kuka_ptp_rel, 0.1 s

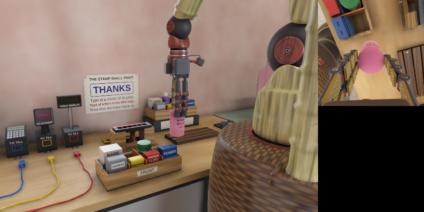R joints 10 -8 36 118 -2 33 -65, 406 -72 988, 1 -2 -100, 83 -55 2, 53. Torso joints 257. Camera -69 573 1179, 64 -74 -22, -75 -66 1

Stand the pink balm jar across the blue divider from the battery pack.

PTP_REL {A1 -2.89, A2 0.40, A3 0.23, A4 -0.18, A5 0.02, A6 -0.44, A7 -1.41}
GRIP(47.9)
